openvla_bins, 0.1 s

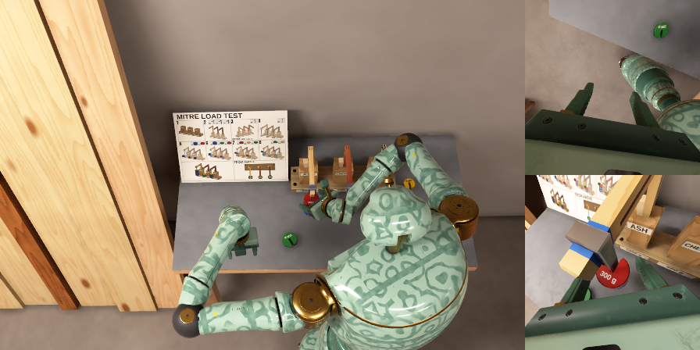R 175 87 2014, -40 -15 90, 78 -57 26, 78. L -62 242 1756, 7 54 84, 99 -14 0, 66. Base. Camera 1961, -5 -48 -87

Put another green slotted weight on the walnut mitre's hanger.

134 134 123 128 128 128 181 128 128 128 128 128 128 152 128 128 128
